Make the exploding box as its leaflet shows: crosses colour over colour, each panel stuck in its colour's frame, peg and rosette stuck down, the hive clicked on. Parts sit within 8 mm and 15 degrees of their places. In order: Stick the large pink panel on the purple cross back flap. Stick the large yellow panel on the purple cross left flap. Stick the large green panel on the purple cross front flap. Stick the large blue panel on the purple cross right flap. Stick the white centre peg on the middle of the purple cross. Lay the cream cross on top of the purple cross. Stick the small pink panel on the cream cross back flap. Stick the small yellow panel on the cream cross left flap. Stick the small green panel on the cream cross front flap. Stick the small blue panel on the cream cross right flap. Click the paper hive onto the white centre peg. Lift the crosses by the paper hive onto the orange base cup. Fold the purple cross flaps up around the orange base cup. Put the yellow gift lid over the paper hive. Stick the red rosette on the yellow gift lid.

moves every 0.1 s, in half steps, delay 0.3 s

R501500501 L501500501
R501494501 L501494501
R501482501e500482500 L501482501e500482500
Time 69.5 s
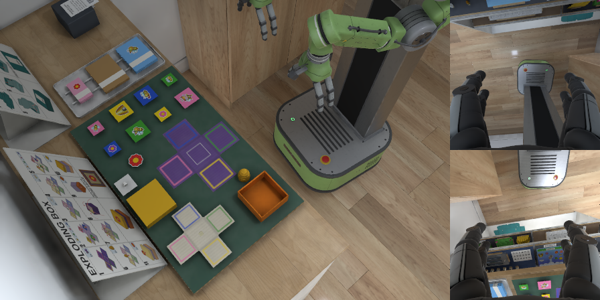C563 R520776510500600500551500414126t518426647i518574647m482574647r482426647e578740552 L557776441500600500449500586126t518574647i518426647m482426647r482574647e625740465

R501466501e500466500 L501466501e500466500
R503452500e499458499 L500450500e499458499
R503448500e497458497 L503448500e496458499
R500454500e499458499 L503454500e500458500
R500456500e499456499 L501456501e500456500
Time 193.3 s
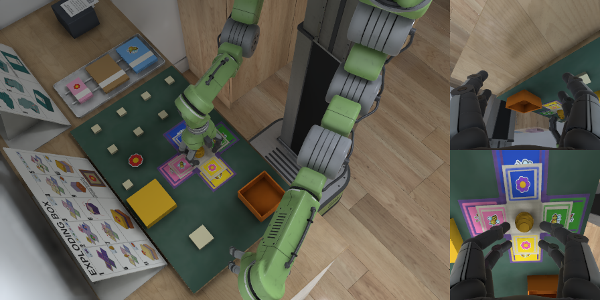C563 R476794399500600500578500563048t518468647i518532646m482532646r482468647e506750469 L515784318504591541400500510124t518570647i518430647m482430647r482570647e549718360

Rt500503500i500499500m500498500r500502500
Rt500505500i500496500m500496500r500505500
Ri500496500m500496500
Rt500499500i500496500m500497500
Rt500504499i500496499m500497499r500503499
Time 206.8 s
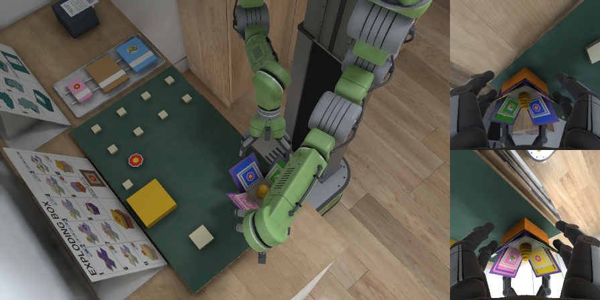C563 R521783386497593462600500491103t518441647i518559647m482559647r482441647e515749481 L517783345504593537400500509102t518559647i518441647m482441647r482560647e559722386

R491502477502490501500 L508504528498492499500
R494504479502494501500 L504504527498494499500
R500506482500496500500 L504506524500494500500
R500506484501496498500m500498501r500501501 L502506523499496502500
R499504492
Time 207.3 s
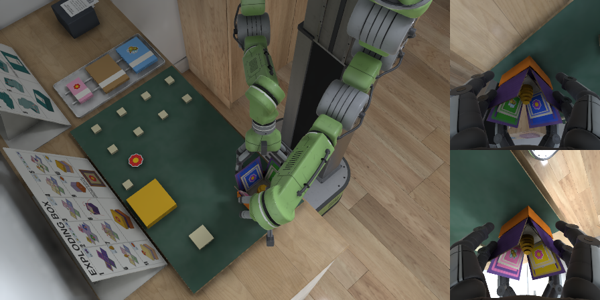C563 R518783378500594465600500500103t518441647i518559647m482560646r482440646e515748473 L520783353501594535400500501102t518559647i518441647m482441647r482559647e565725395

L501500508500500500500m500501500
R502498501m500498501 Lr500498500
Rr500501500
hold
L500500503
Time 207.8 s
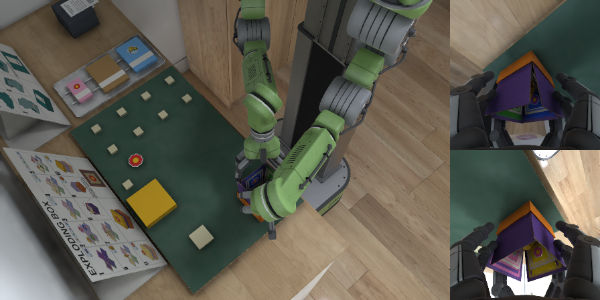C563 R518785375501594466600500502102t518441647i518559647m482560646r482441647e515748470 L520784356499594534400500498102t518559647i518441647m482441647r482559647e566726397

Rm500498500r500501500
R498502499509500502500 L502510504508500499500
R499508494519500502500 L501520506518500500500
R499512494517500501500 L501526506517500501500
R500520497 L500524503
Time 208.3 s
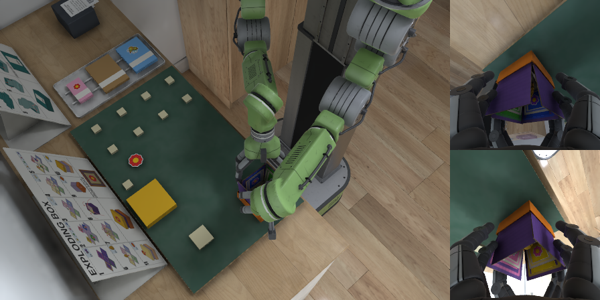C563 R518785375501594467600500502103t518441647i518559647m482559647r482441647e515748469 L520784356499594535400500498102t518559647i518441647m482441646r482559646e566726396

R500522503497500500500 L502518504497500500500r500499501
R501518506490500500500 L502510507490500500500
R501510506490500500500 L501504508490500500500m500500501
L501500506
hold
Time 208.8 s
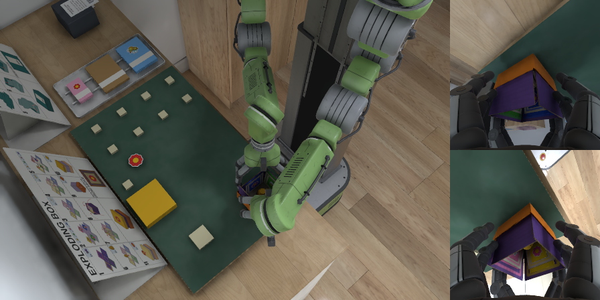C563 R518789374500597475600500502103t518441647i518559647m482559647r482442647e515747465 L520790356499590543400500498102t518559647i518441647m482441646r482559646e564728394

Rr500500501 Lr500497500
Rm500497500r500499500
Lm500501500
hold
hold
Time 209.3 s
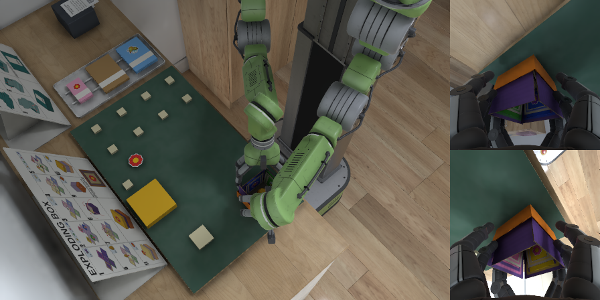C563 R518790374500596471600500502103t518441647i518559647m482559647r482441647e515748468 L520791357499592539400500498102t518559647i518441647m482441647r482560647e565729395

R499500507496500499500m500498501 L502498501496500502500m500500499
R500506513490500500500 L501498493490500500500r500496501
R500500528490500500500r500501500 L501492477490500500500
R499488548 L502482460
R500480554m500501500 L503478453r500501500
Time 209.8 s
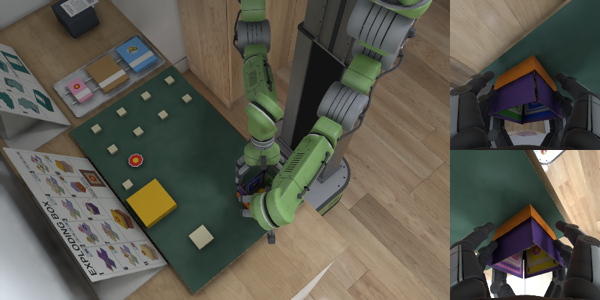C563 R518790374501595470600500502103t518441647i518559647m482559646r482440647e515748469 L520791357499592538400500498102t518559647i518441647m482441647r482560646e565729396

R501482550 L500482459
R493482556506498499500 L498480455r500502499
R477478575510492500500t500499500i500501500m500502499r500499500 L500472438
R449482565520484501500t500494500i500506500m500507499r500494500 L500466425
R419492532532476503500t500491500i500509500m500509500r500491500 L498466421r500501500
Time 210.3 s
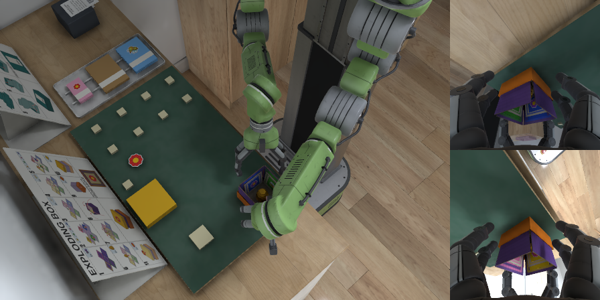C563 R518787386501594465600500502103t518441647i518559647m482558647r482441647e515750483 L521787346499594535400500498102t518559647i518441647m482441646r482558647e562726388

R399498500536472506500i500507500m500508500 L499470432
R393502482532470508500 L499480450
R395502470525472508500 L500488474
R401502463518474507500 L501492493
R403502457512476505500
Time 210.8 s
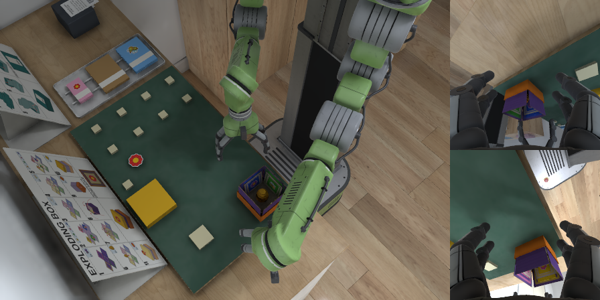C563 R500785396503599487598500520120t518432647i518568647m482568647r482432646e511745473 L520780327499594535400500498102t518559647i518441647m482441646r482559646e556718373

R406502451505478504500e454490421 Le498498499
R408502445500480503500
R411502442499480502500 L500500503
R409500441499480502500
R411502442499480502500
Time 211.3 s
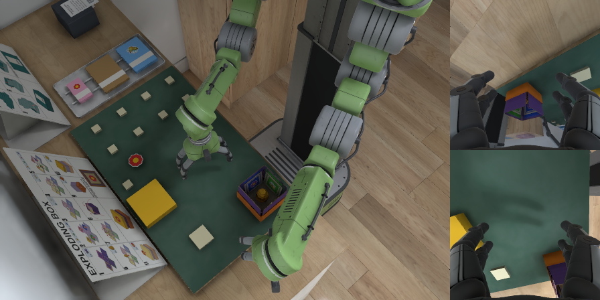C563 R474786384501600500591499542120t518432647i518568647m482568647r482432646e500741452 L520779325499594534400500498102t518559647i518441647m482441646r482559647e556718372

R411500442497480503500
R412500443497480503500
R424500453497482503500
R443500466497488503500
R468498479496494502500
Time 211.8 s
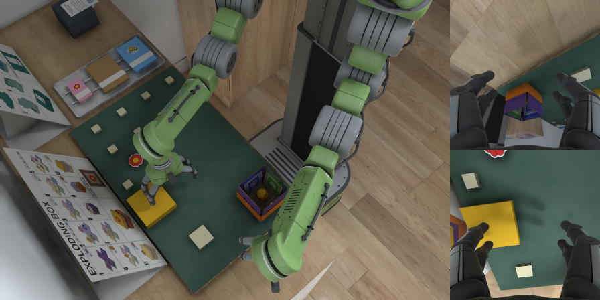C563 R450787369501600501582498558120t518432647i518568647m482568647r482432646e485729434 L520779325499594534400500498102t518559647i518441647m482441646r482559647e556717372

R488496493
hold
hold
hold
hold
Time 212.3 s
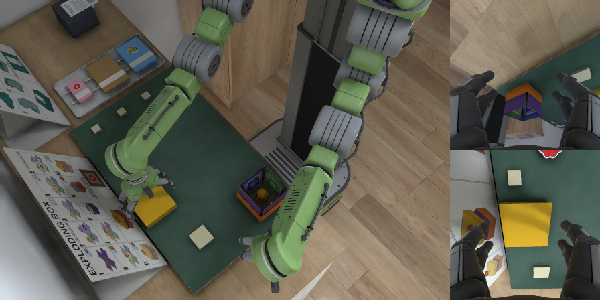C563 R440787362501600500577499564120t518432647i518568647m482568647r482432646e479722429 L520779325499594534400500498102t518559647i518441647m482441646r482559647e556717372

R500520503
R501540506502500501500
R502550507
R503544505
R503526505
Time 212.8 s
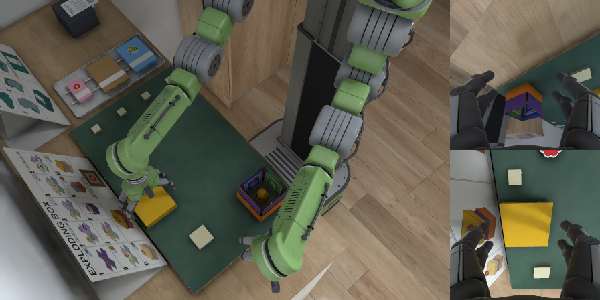C563 R440790362500600500577500564120t518432647i518568647m482568647r482432646e479722428 L520779325499594534400500498102t518559647i518441647m482441646r482559647e556717372

hold
hold
Rt500504500i500498500m500497500r500503500
R500498503t500509500i500492500m500492500r500509500
Rt500512500i500489500m500488500r500512500
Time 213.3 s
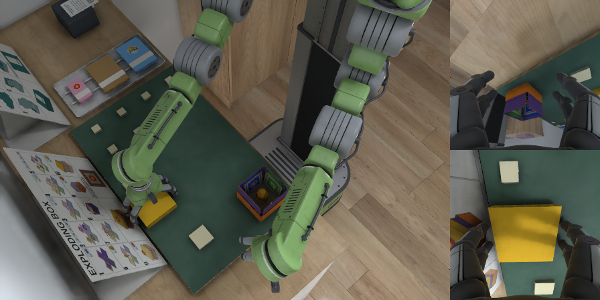C563 R440798362500600501577500564120t518432647i518568647m482568647r482432646e479722428 L520779325499594534400500498102t518559647i518441647m482441646r482559647e556717372

Rt500509500i500489500m500489500r500510500
Rt500506500i500496500m500495500r500505500
Rt500495500i500499500
Rt500498501i500493501m500492501r500508501
hold
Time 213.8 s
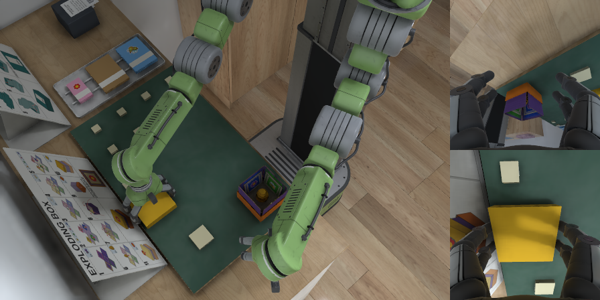C563 R440798362500600501577500564099t518443647i518558647m482558646r482442646e479722428 L520779325499594534400500498102t518559647i518441647m482441646r482559647e556717372

hold
Rm500494501
hold
R502500504
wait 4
R501494506
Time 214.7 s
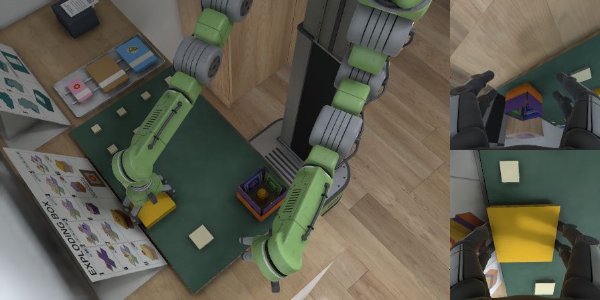C563 R440798362500600500577500564100t518440648i518556647m482556647r482442646e479722428 L520779325499594534400500498102t518559647i518441647m482441646r482559647e556717372

R501488506
R502472504
R510458503
R537446505
R565440506
R586442509
